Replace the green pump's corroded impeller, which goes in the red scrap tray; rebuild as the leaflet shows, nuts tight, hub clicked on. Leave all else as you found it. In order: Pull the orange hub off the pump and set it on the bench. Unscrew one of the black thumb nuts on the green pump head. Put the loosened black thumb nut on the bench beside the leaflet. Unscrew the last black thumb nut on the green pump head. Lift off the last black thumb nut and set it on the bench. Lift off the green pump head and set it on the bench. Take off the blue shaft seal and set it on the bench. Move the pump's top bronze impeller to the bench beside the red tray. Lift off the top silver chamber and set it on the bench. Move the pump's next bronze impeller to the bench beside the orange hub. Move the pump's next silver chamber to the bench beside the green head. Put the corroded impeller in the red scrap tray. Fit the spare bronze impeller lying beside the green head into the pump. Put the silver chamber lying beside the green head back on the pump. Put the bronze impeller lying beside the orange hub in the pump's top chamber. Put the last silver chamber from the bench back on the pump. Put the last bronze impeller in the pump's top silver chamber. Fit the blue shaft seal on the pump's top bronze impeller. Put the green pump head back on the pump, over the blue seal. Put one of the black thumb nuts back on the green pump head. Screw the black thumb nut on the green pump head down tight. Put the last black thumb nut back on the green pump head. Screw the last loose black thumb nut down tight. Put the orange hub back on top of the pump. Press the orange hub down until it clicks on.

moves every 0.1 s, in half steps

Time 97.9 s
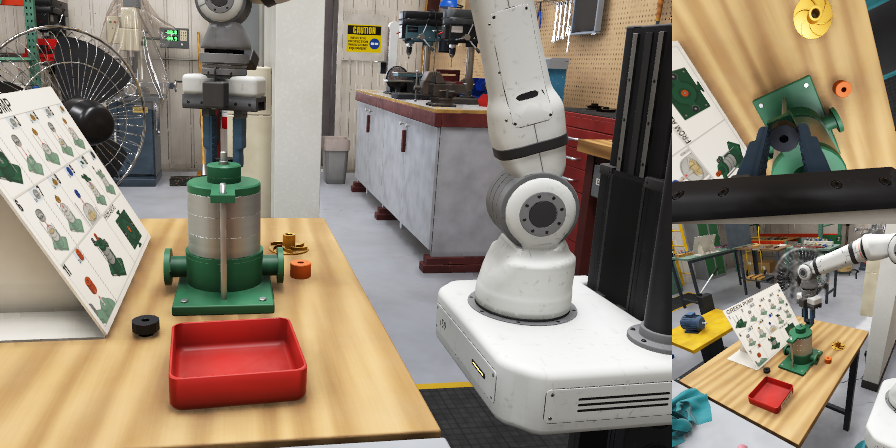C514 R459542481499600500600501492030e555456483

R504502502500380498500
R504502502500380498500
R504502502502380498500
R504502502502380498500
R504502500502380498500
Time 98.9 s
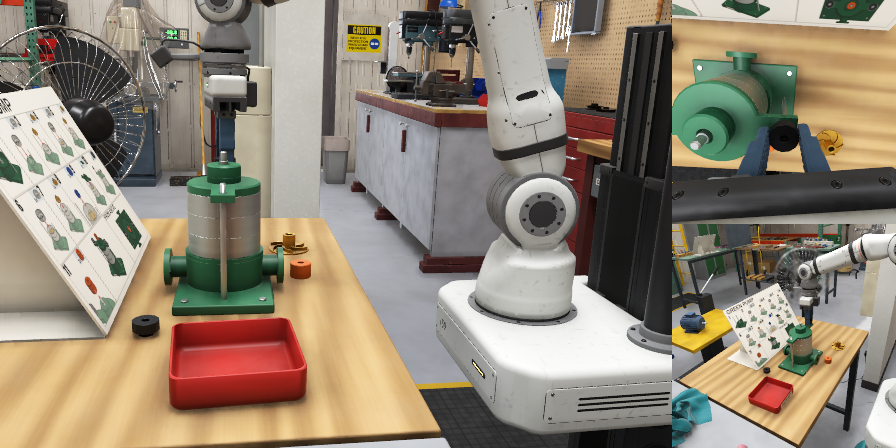C514 R460542481500600499460500592030e555456483

R504502500502380500500
R504502500502380500500
R504502500500380500500
R504502500500380500500
R504502500500380500500
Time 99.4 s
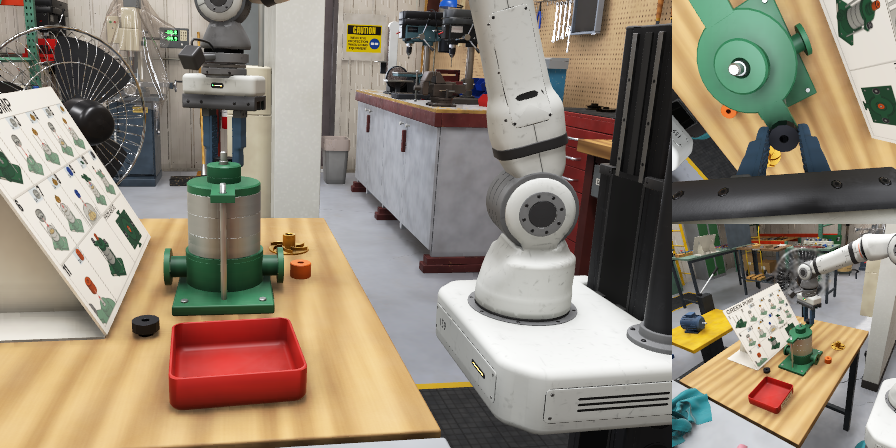C514 R459542481500600500401500513030e555456483

R504502500500380500500
R504502500500380500500
R504502500500380500500
R504502500500380500500
R504502500500380500500
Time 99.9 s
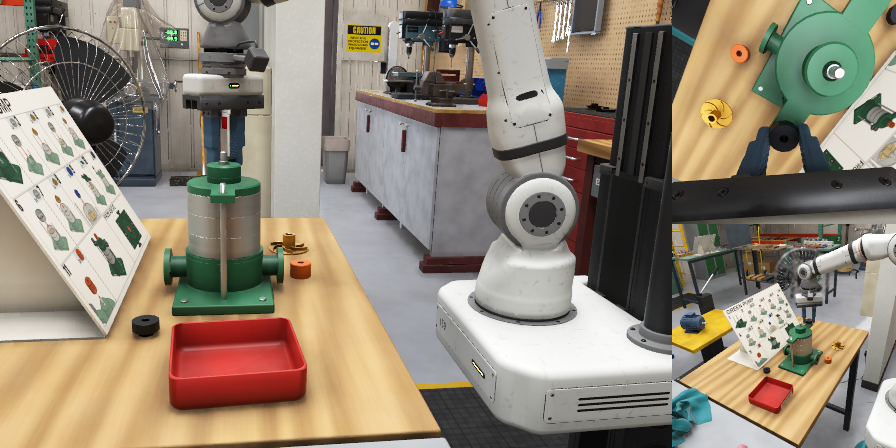C514 R459542481500600500438500422030e555456483

R504502500500406500500
R504502500500450500500
R504502500500484500500
hold
hold
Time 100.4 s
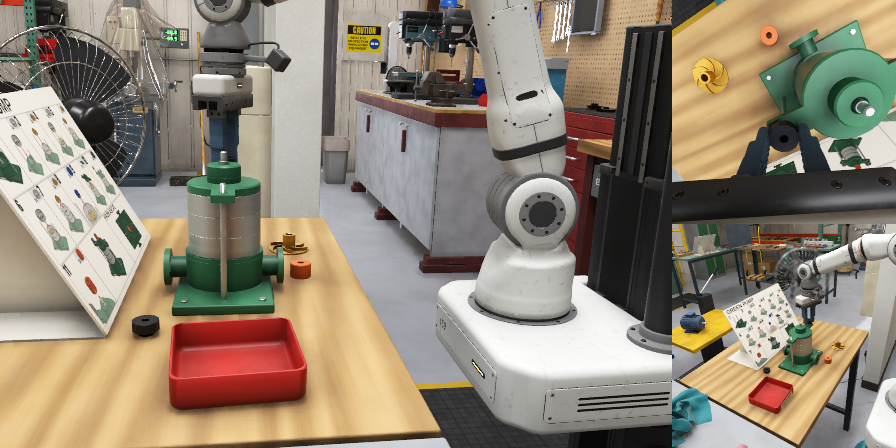C514 R459542481500600500477500403030e555456483

R504502500500502500510
R504502500500502500508
hold
hold
R502500502500508500500
R502500502500546500500
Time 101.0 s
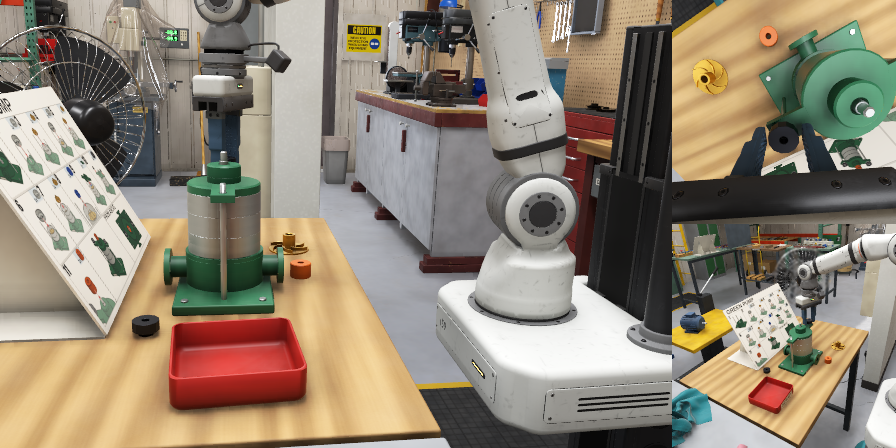C514 R460543481500600500476500403038e555456483

R502500502500588500500
R502500500500614500500
R502500500500618500500
R504500500500618500500
R504500502500620500500
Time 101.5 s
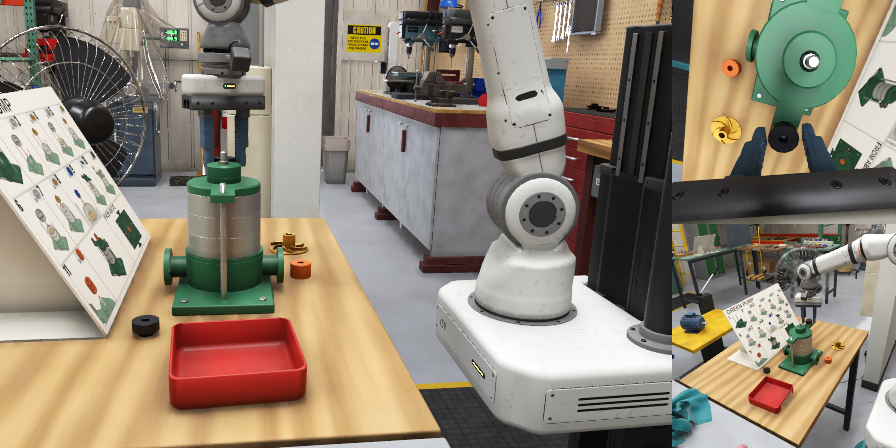C514 R459542481501600499409500459038e555456483

R504500502502620502500
R502500502502620500500
R502500500500620500500
R502500500498620500500
R502502502500618502500
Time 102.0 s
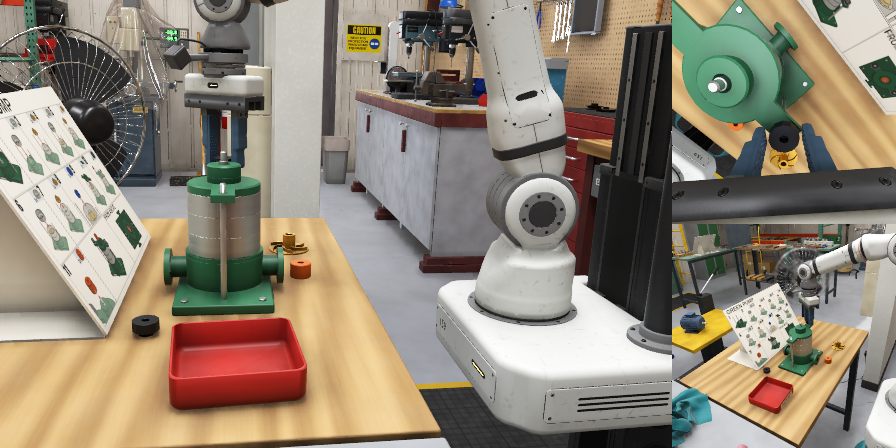C514 R459542481500600500418500557038e555456483

R504500502500618500500
R502500500500620500500
R502500500500620500500
R502502500500620500500
R504502502500620502500
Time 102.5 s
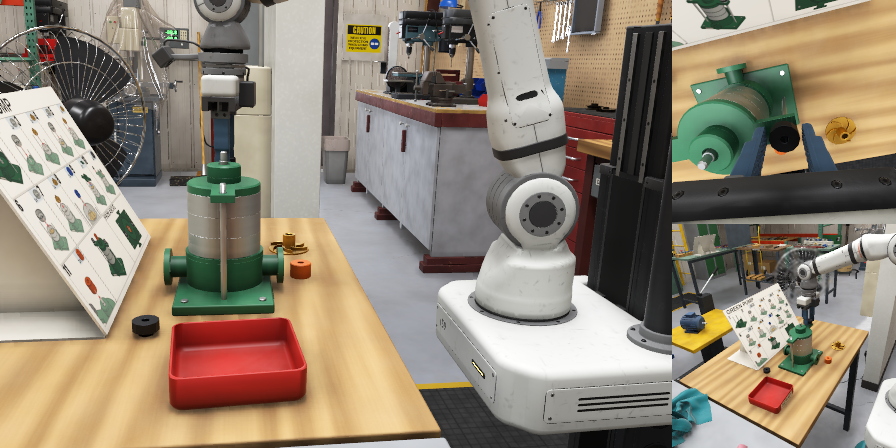C514 R459542481500600500506500600038e555456483

R504500502500620502500
R504498500500618500500
R502500500498618500500
R502502502500618500500
R504500502500620502500
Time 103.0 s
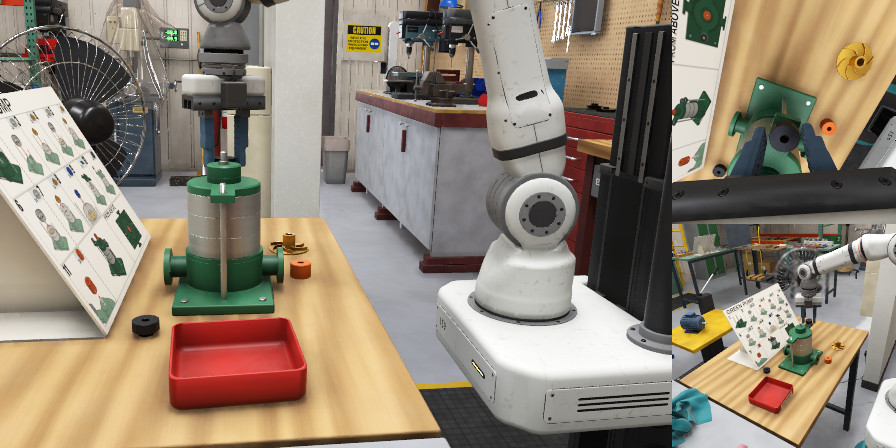C514 R460542481500600500589500546038e555456483

R502500500500620502500
R502500500500620502500
R502502502500620500500
R504500502500620500500
R504500502500618500500
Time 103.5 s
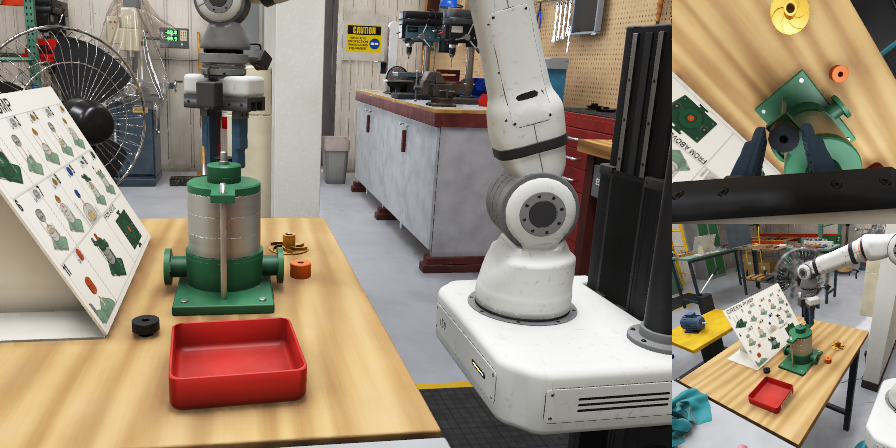C514 R460542481500600500585500448038e555456483

R502500500500618502500
R502502500500612502500
R502500502500574500500
R504500502500532500500
hold
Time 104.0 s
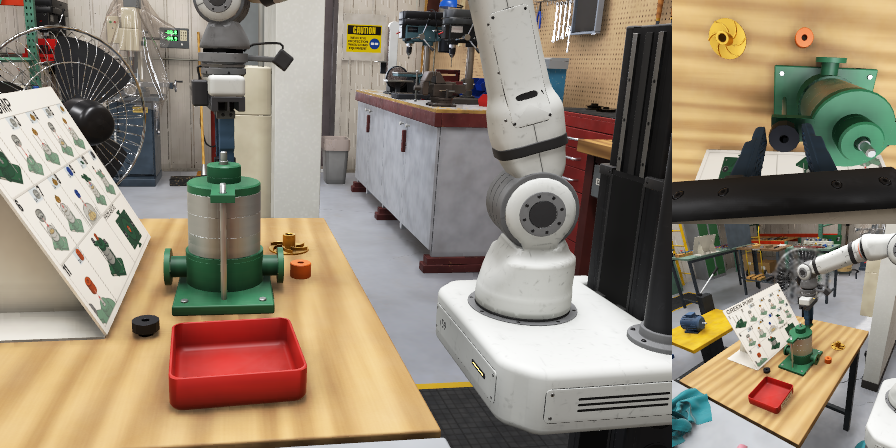C514 R459542481501600500528500404038e555456483

R504500500500500500462
hold
hold
hold
R502502500500492502500
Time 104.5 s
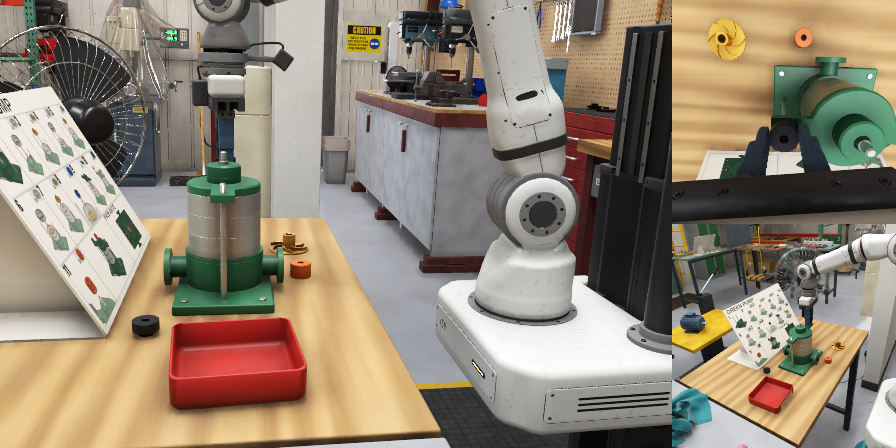C514 R460542481501600500528500404030e555456483

R502502500500454500500
R502502500500412500500
R502502500500386500500
R502502500500380500500
R502502500500380500500
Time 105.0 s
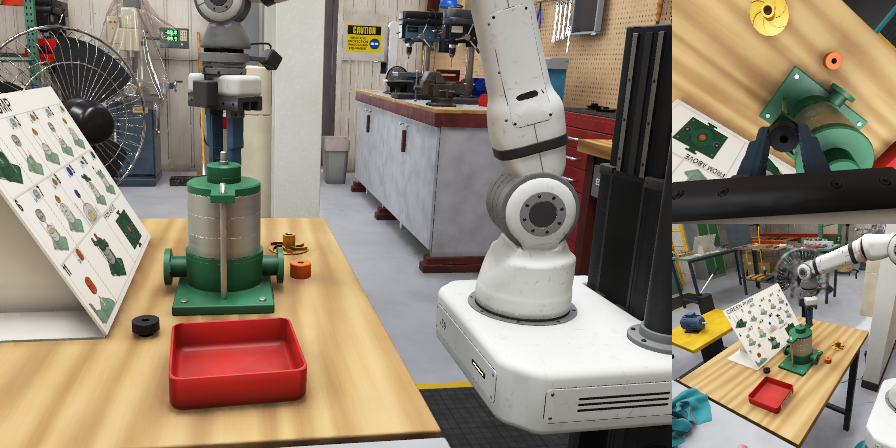C514 R460542481500600501577500436030e555456483

R504502500500380500500
R504502500500380498500
R504502500500380498500
R504502500500380498500
R504502500500380498500
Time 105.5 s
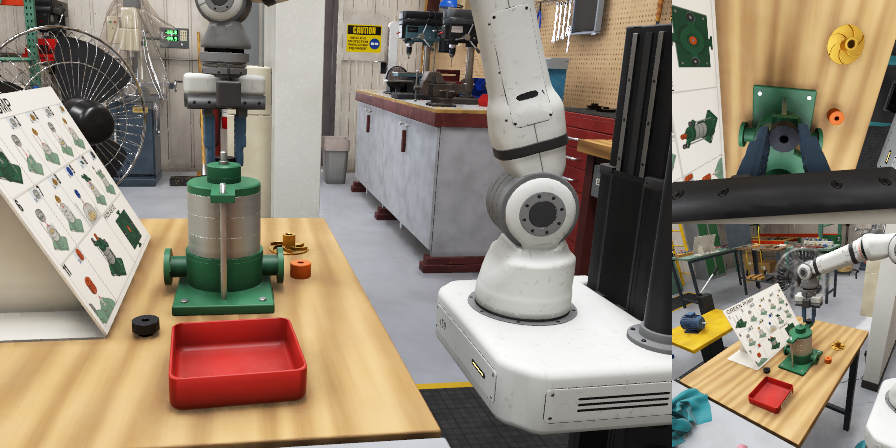C514 R459542481499600500594500533030e555456483

R504502500500382498500
R504502500500382498500
R504502500500380498500
R504502500502380498500
R504502500502380500500
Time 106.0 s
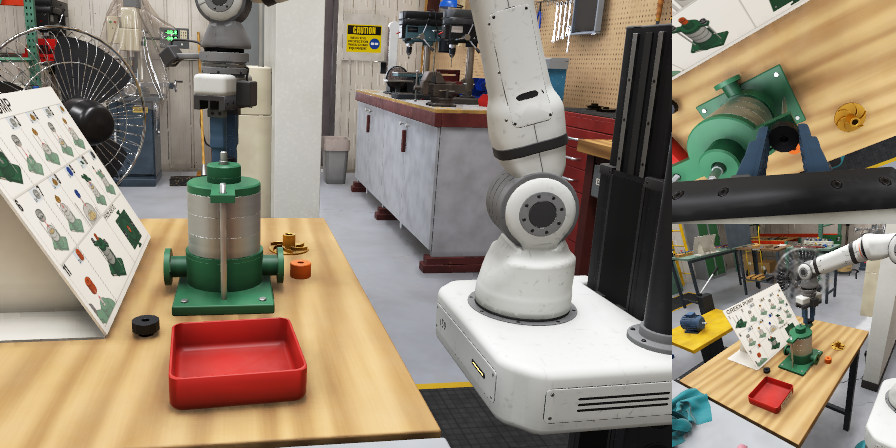C514 R459542481500600499520501598030e555456483

R504502500502380500500
R504502500502380500500
R504502500502380500500
R504502502502380500500
R504502502502380500500
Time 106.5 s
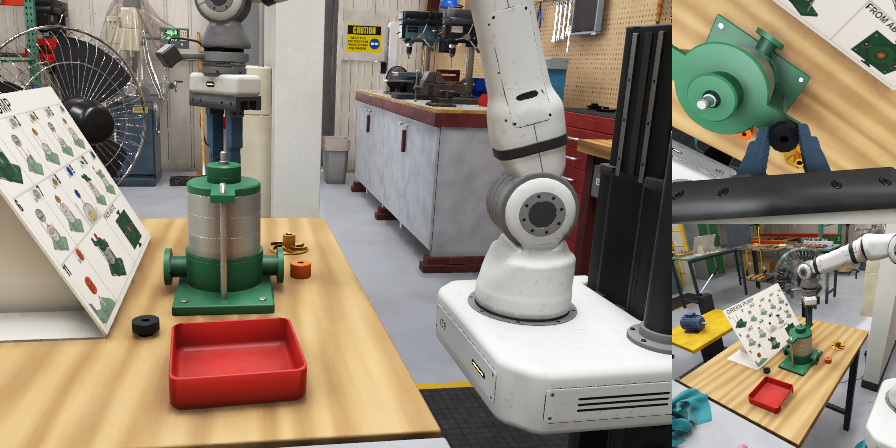C514 R459542481500600499420500560030e555456483

R504502502502382500500
R504502502502380500500
R504502502502380500500
R504502502500380500500
R504502502500380500500
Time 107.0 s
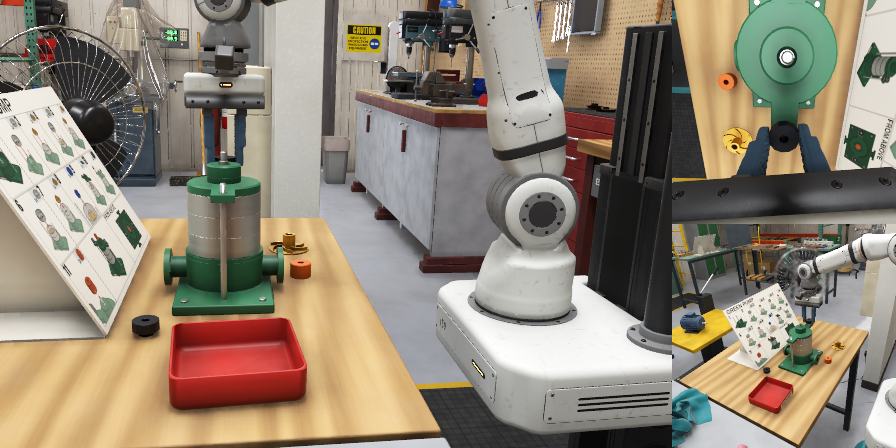C514 R460542481500600500407500463030e555456483

R504502502500380500500
R504502502500380500500
R502502502500388500500
R502502502500426500500
hold
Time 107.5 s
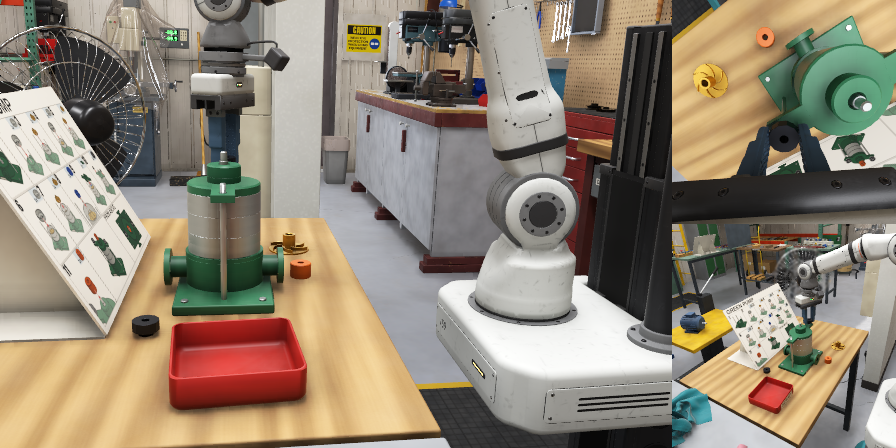C514 R460542481500600500474500403030e555456483

hold
hold
R502502500500500500510
R502502500500500500508
hold
hold
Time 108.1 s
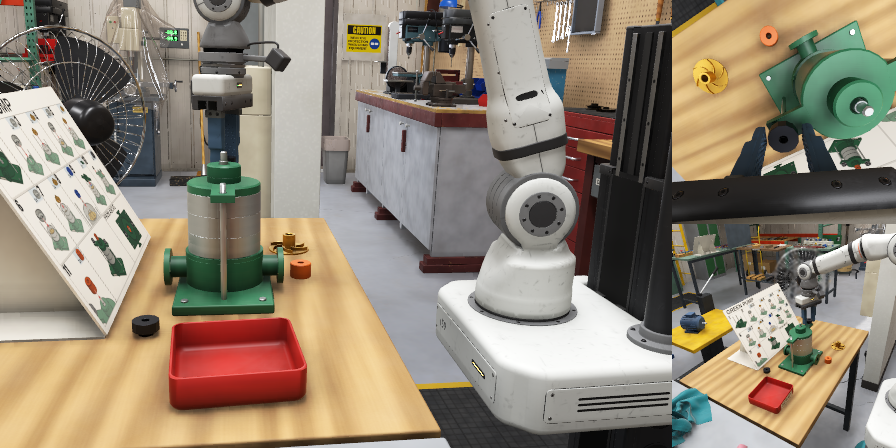C514 R459542481500600500476500403038e555456483

R504500502
hold
R504500502500526500500
R502500502500568500500
R502500500500604500500
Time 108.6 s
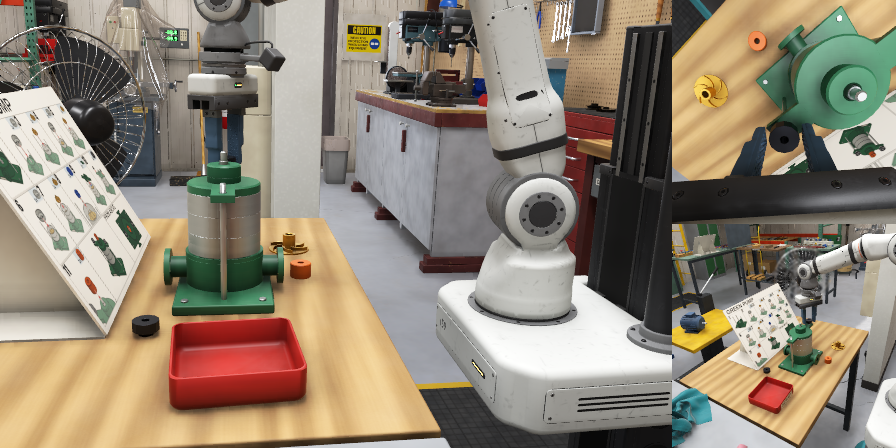C514 R460542481501600500449500414038e555456483

R502500500500616502500
R502500500500618502500
R504500502500620500500
R502500502500620500500
R502502502500620500500
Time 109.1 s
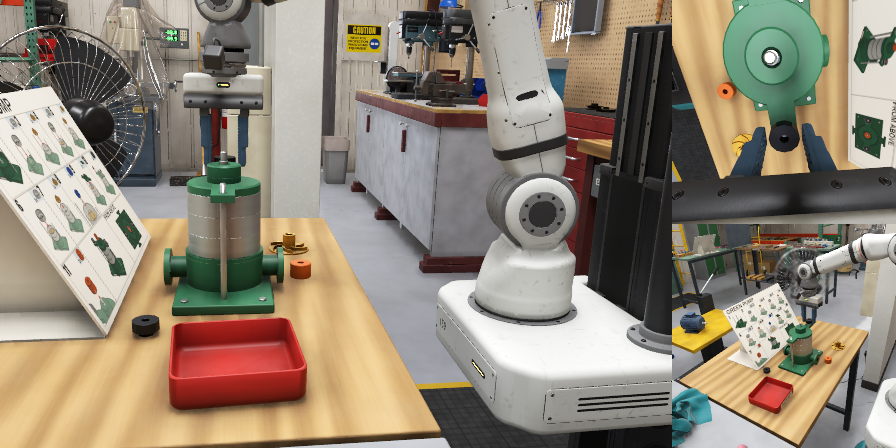C514 R459542481500600500400500499038e555456483

R502500500500620500500
R504500500500620500500
R504500500500618500500
R504502502500618500500
R502502502500620500500
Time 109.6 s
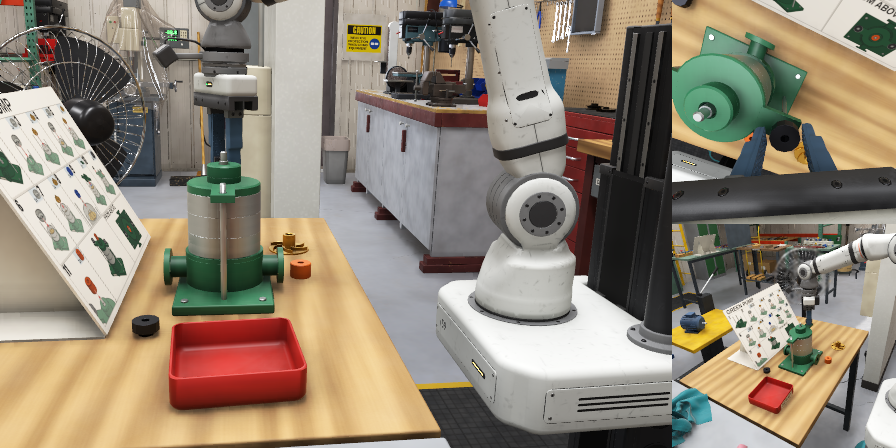C514 R460542481500600500447500585038e555456483

R502500502500620500500
R502500500500620502500
R504500500500620502500
R504500500500620500500
R502500502498618500500
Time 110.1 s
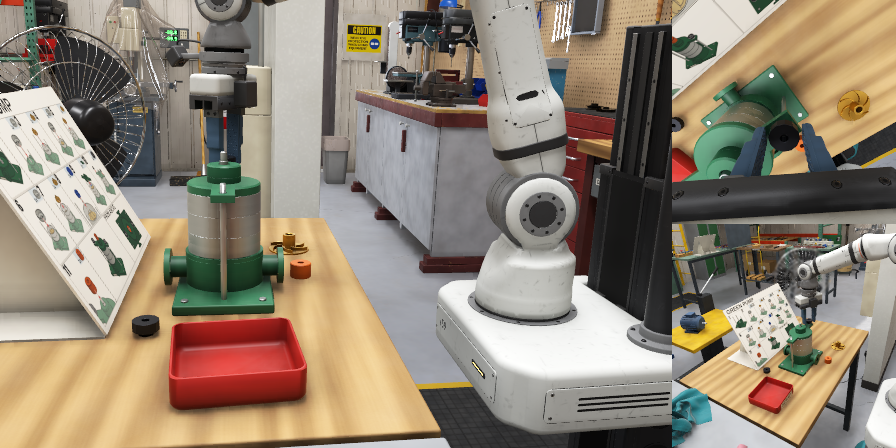C514 R460542481500600500537500593038e555456483

R502500502500618500500
R502500502500620502500
R502500500500620502500
R504502500500620502500
R504502502500620500500
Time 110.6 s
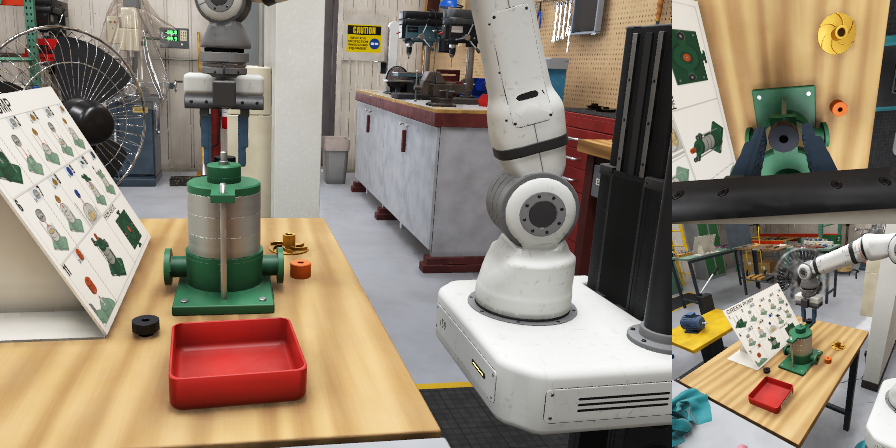C514 R460542481500600500599500517038e555456483

R502500500500620500500
R502500502498618500500
R502500500500618502500
R504500502500620502500
R504500500500620502500
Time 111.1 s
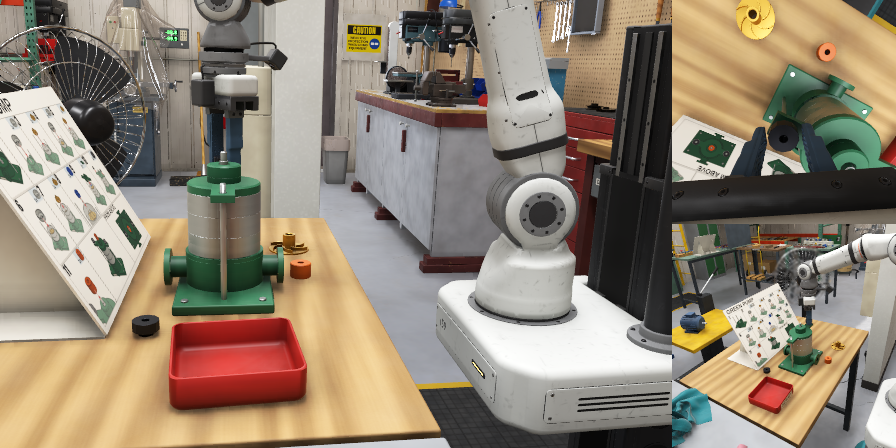C514 R460542481500600500557500418038e555456483

R504500502500594500500
R502500502500550500500
R502502500500516500500
hold
R504500500500500500462
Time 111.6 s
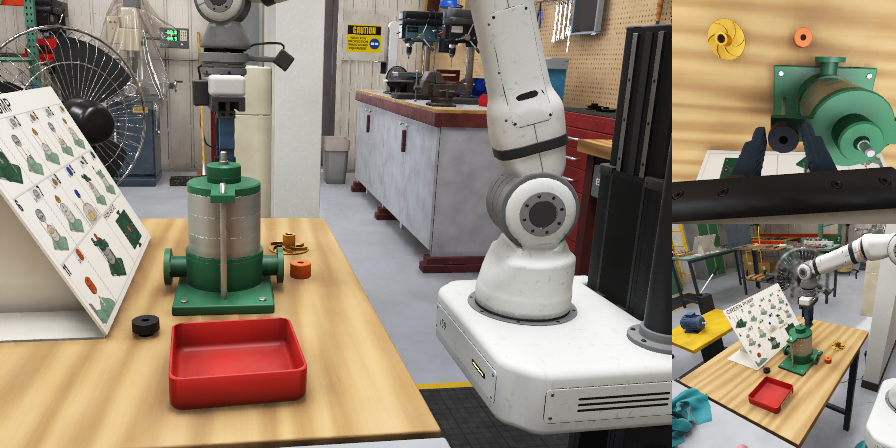C514 R460542481500600500527500404038e555456483

R502500502
hold
hold
hold
hold
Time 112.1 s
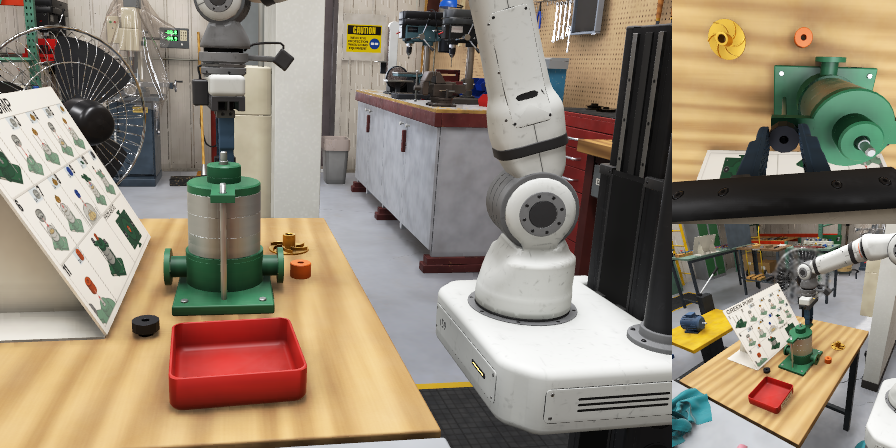C514 R460542481500600500527500404030e555456483

R502500500500476500500
R502500500500432500500
R502500500500398500500
R502500500500384500500
R502498500500384500500
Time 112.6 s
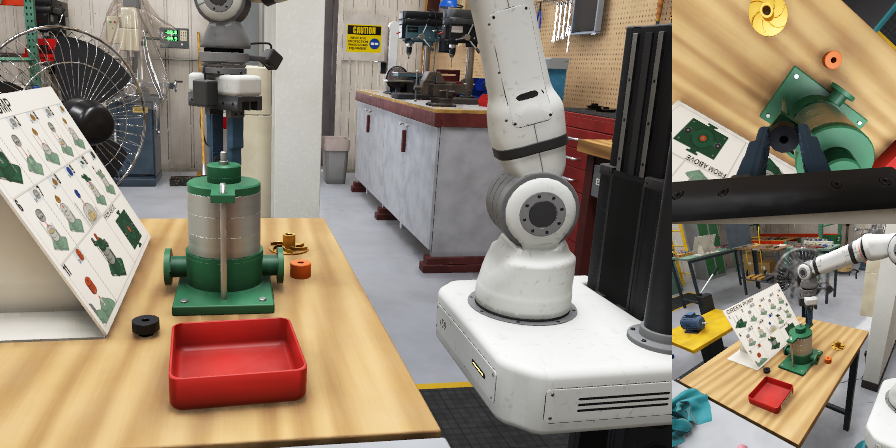C514 R460542481500600500582500443030e555456483

R502498500500384500500
R504498500500384500500
R504498500500382500500
R504498500500382498500
R504498500500382498500
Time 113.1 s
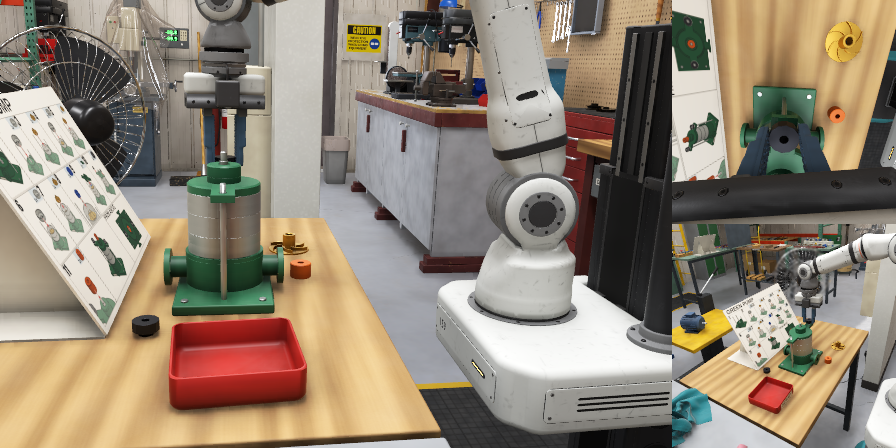C514 R459542481500600500595500530030e555456483

R504498500500384500500
R504496500500384500500
R504496500500384500500
R504496500500382500500
R504496500502382500500
